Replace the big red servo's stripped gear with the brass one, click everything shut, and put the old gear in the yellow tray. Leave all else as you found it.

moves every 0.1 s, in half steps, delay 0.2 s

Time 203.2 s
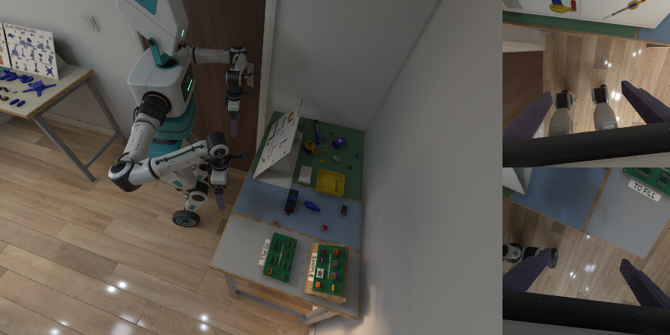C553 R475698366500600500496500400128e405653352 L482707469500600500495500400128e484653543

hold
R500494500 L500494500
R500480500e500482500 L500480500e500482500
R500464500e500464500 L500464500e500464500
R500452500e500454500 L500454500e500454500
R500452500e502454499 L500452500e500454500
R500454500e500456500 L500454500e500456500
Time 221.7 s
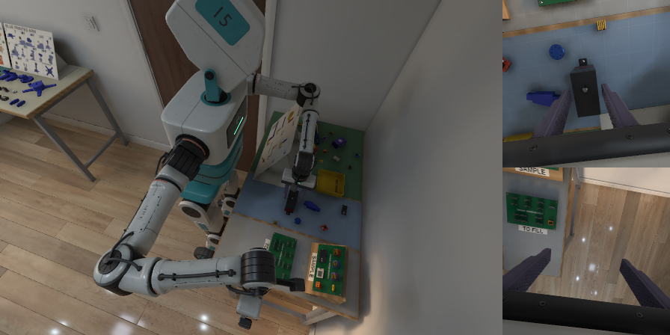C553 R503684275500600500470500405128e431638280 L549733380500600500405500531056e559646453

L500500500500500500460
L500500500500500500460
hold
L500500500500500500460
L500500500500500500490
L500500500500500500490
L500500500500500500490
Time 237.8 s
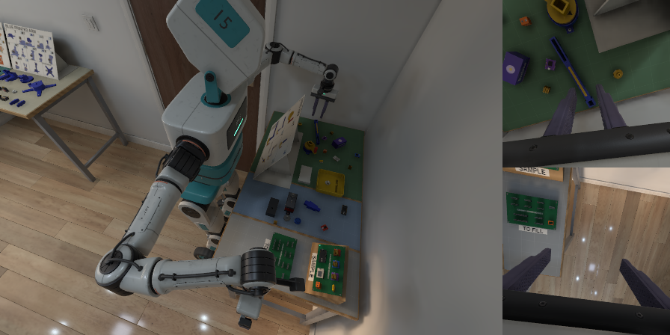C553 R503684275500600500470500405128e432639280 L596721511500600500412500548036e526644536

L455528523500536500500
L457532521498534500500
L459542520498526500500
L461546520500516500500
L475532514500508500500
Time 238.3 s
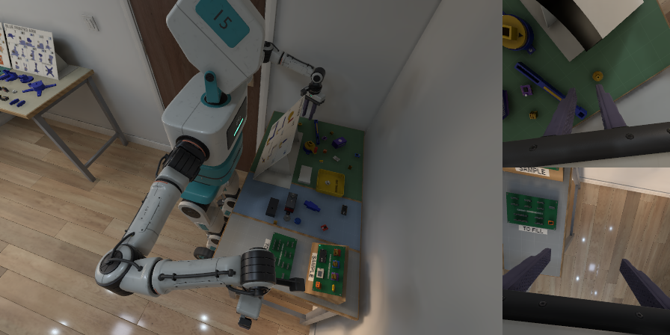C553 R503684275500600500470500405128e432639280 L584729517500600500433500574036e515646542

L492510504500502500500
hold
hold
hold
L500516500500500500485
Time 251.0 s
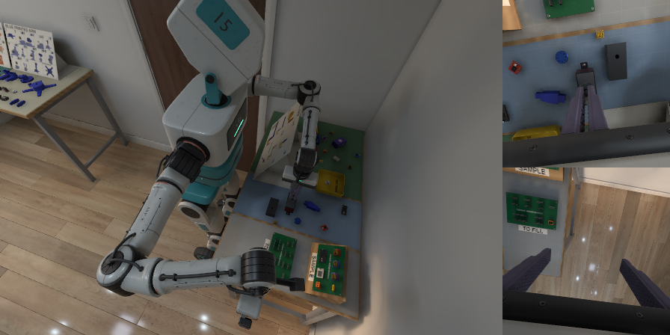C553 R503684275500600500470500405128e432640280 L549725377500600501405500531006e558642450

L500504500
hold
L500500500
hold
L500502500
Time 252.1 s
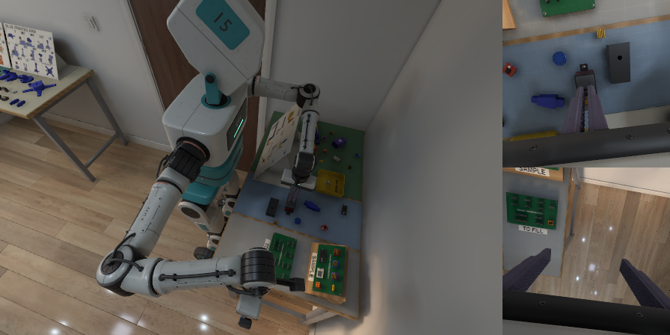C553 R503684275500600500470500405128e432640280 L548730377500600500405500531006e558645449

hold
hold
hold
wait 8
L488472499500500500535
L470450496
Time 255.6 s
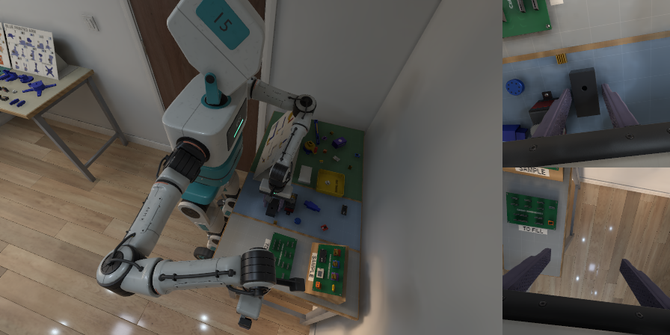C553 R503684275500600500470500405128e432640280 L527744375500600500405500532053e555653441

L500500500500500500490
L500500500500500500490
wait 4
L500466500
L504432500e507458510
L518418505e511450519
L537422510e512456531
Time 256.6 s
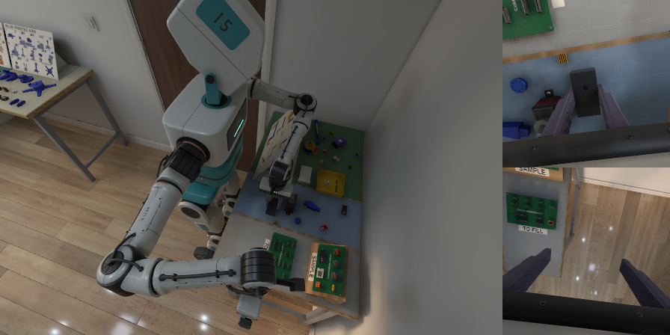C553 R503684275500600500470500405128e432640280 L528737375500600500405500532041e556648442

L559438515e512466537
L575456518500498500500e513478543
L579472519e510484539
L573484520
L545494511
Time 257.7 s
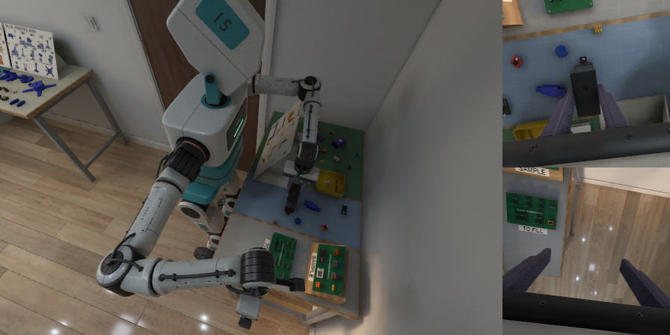C553 R503684275500600500470500405128e432640280 L549721380500600500405500531041e559640454

L500520498
L500508500
L500506500
L500504500
hold
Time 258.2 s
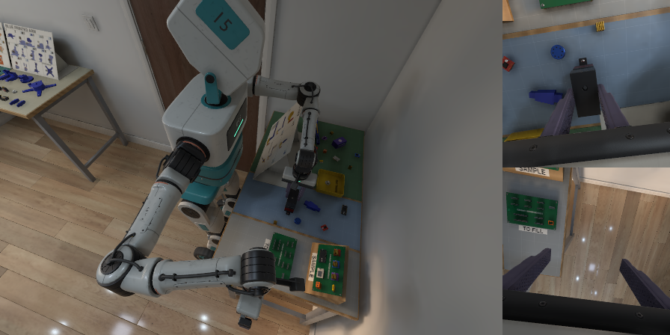C553 R503684275500600500470500405128e432640280 L549730380500600500405500531041e559645453

hold
L500510500
L500520500
L500524500
L500520500
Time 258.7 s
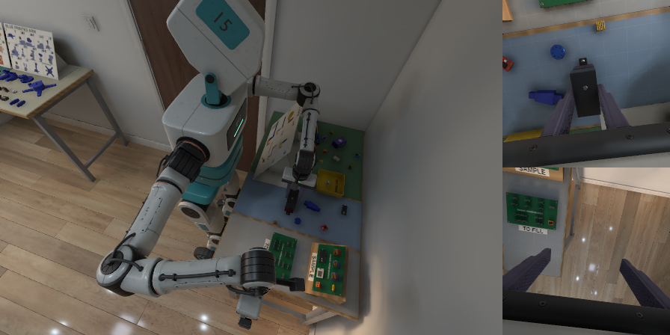C553 R503684275500600500470500405128e432640280 L550732380500600500405500531041e559647453

L500526500
L500530500
L500530500
hold
hold
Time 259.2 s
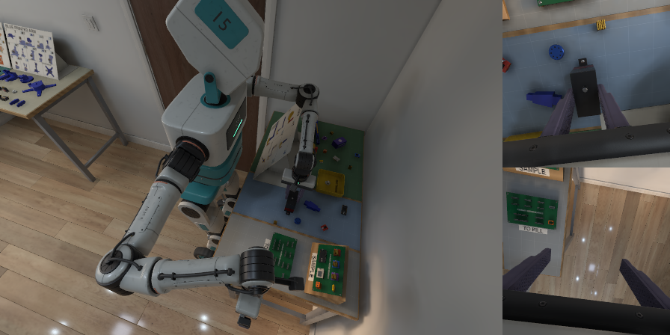C553 R503684275500600500470500405128e432640280 L549733380500600500405500531041e559648452

L500514500
L500500500e500492498
L500496500
hold
hold
L500498500500500500515
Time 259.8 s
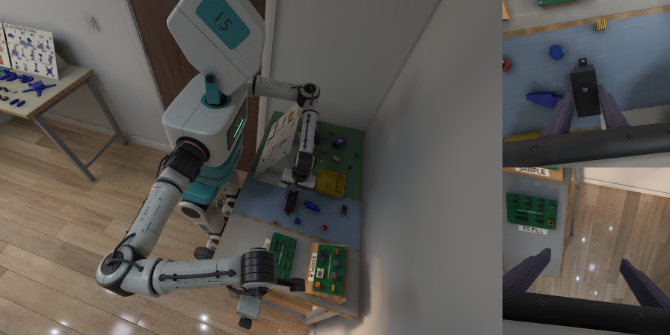C553 R503684275500600500470500405128e432640280 L549733380500600500405500531041e559647453

L500500500
hold
hold
hold
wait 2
L502468498500500500487
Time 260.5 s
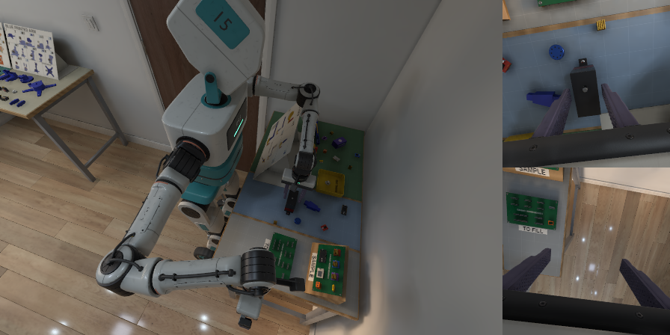C553 R503684275500600500470500405128e432640280 L549733380500600500405500531056e559647453

L503442490
L510456459
L518490427
L521516413
L519530419
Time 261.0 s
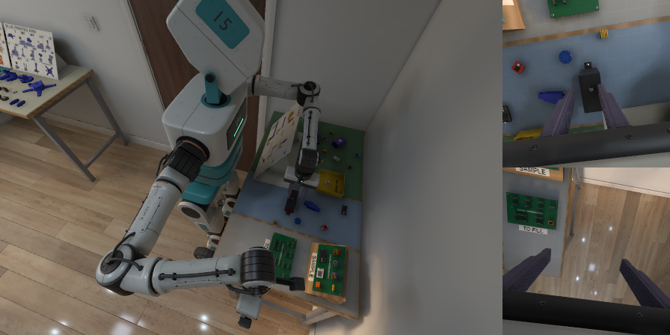C553 R503684275500600500470500405128e432640280 L551725374500600500405500531043e559643450

L515548443e470528438
L510560467
L505544484
hold
hold
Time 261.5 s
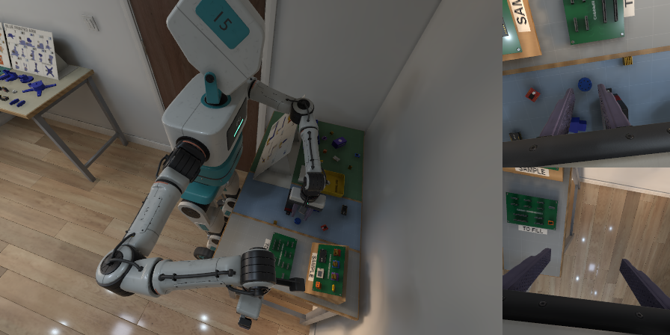C553 R503684275500600500470500405128e432640280 L555737358499600500405499531043e550652431

hold
L502520500
L500538498
L498544498
L500536500
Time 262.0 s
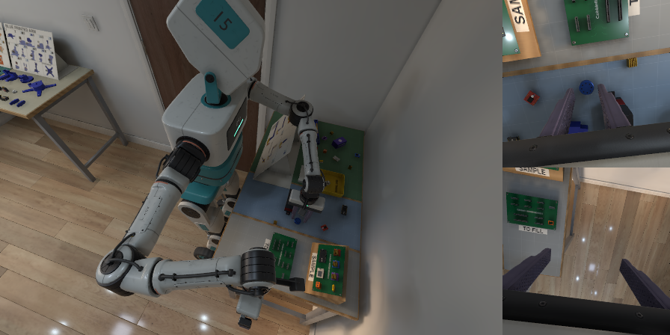C553 R503684275500600500470500405128e432640280 L555740358500600500405500531043e550653431

L500522502
hold
hold
hold
L500500498500500500460
L500500498500500500460
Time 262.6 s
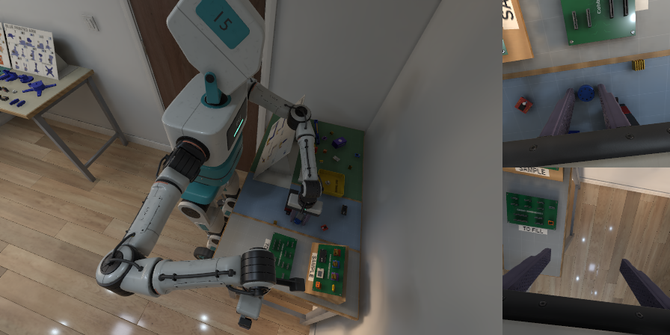C553 R503684275500600500470500405128e432640280 L555746358500600500405500531043e549658431

L500500500500500500460
hold
L500500500500500500463
hold
hold
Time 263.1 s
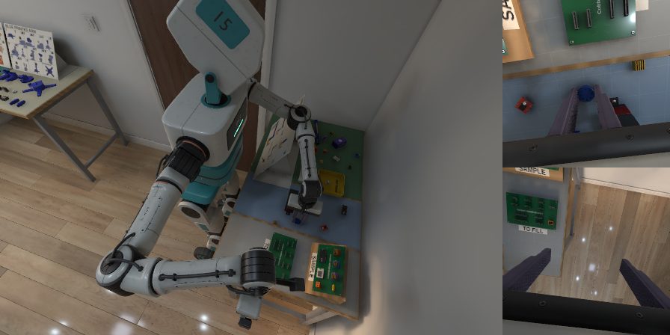C553 R503684275500600500470500405128e432640280 L555746358500600500405500531028e549658430

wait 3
L498466502
L498430508
L495412522e522440525
Re500502500 L488412535
L483420551
L478432563
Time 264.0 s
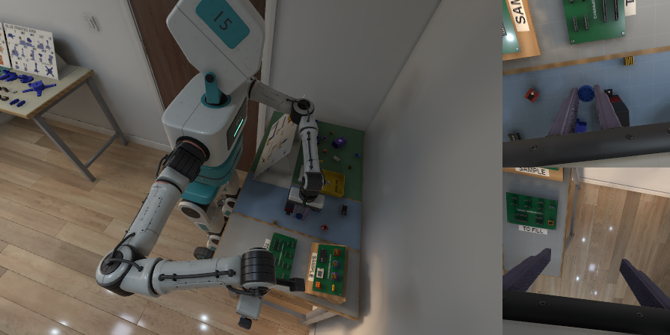C553 R503684275500600500470500405128e432639280 L554734360500600499405501531028e552650434

L478438565e520452559
L480450561
L488470539
hold
hold
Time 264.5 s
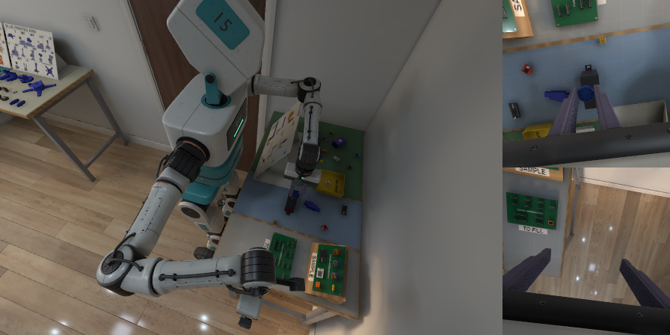C553 R503684275500600500470500405128e432640280 L549715376501600499405501531028e558637450

hold
hold
hold
L500542500
L498578500
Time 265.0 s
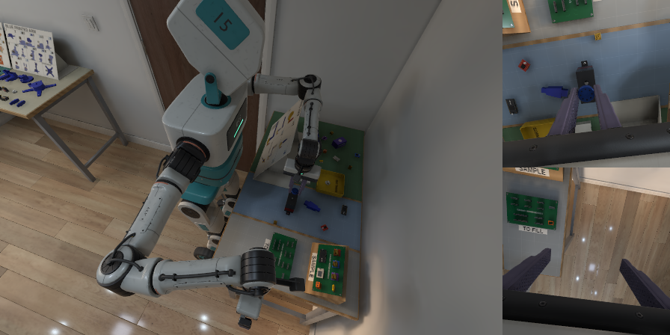C553 R503684275500600500470500405128e432640280 L549714377500600500405500531028e558637451

L500562500
L502524498
L500506498
L498506500
hold
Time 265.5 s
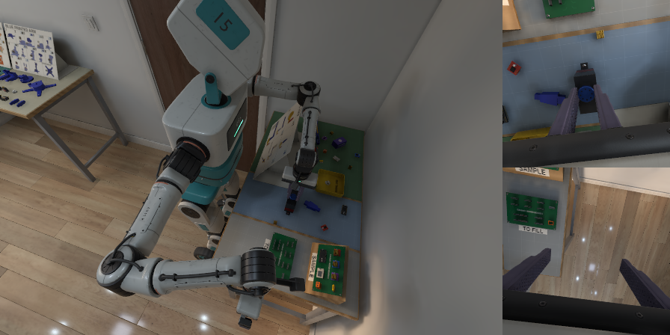C553 R503684275500600500470500405128e432640280 L549726377500600500405500531028e559643450

hold
hold
hold
L500506500
L500512500
L500516500
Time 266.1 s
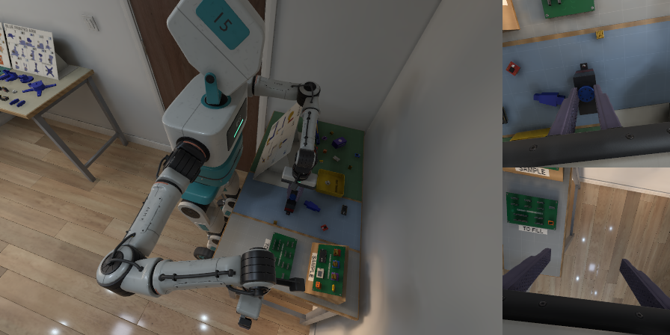C553 R503684275500600500470500405128e432640280 L548726377500600500405500531028e559644450

L500518500
L500524500
L500528500
hold
hold
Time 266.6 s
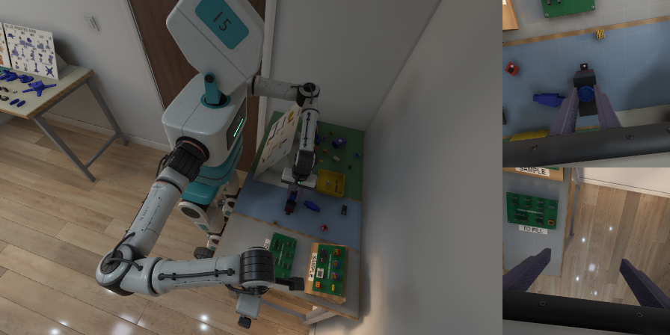C553 R503684275500600500470500405128e432640280 L548728377500600499405500531028e559645450

L500510502
L500496502
L500494502
L500494500
hold
hold
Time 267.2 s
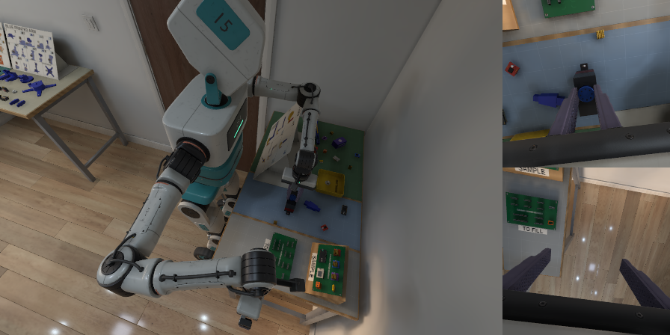C553 R503684275500600500470500405128e432640280 L548727377500600500405500531028e559645450

L500498500500500500515
L500502500
hold
hold
hold
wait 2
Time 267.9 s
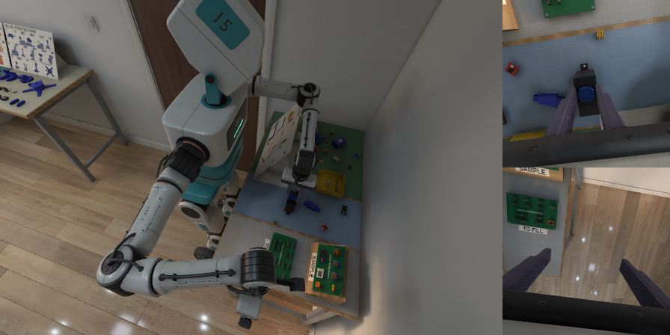C553 R503684275500600500470500405128e432640280 L548728377500600500405500531043e559645450

hold
L498468498500500500540e498474496
L496434494500500500540
L487416485500500500535
L480414475
L480420471
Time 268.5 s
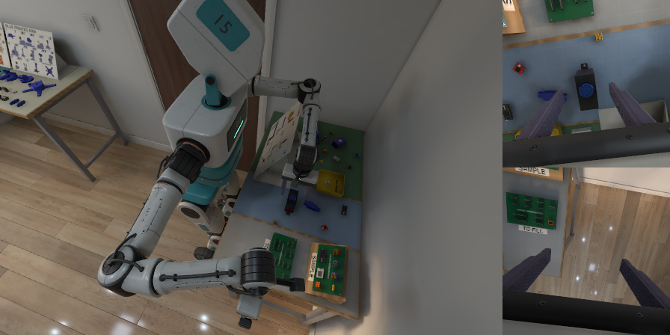C553 R503684275500600500470500405128e432641280 L547716375500600499405500531100e558638450

L482430475
L489458485
hold
hold
hold
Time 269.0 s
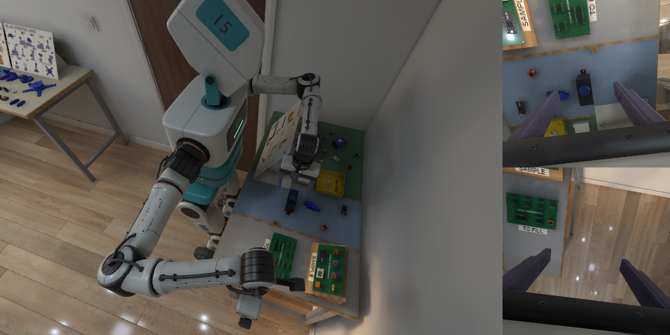C553 R503684275500600500470500405128e432641280 L543701370500600500405500531100e555632445

hold
hold
hold
hold
hold
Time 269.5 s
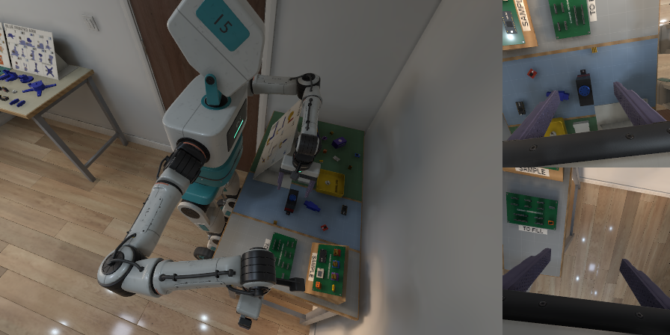C553 R503684275500600500470500405128e432641280 L544702370500600500405500531100e555632445

hold
hold
hold
hold
hold
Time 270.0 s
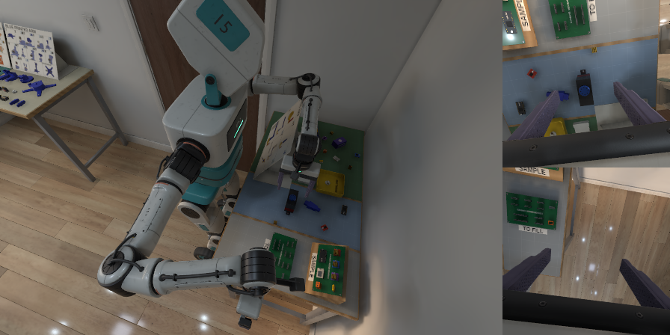C553 R503684275500600500470500405128e432641280 L544702370500600500405500531100e555632445

done
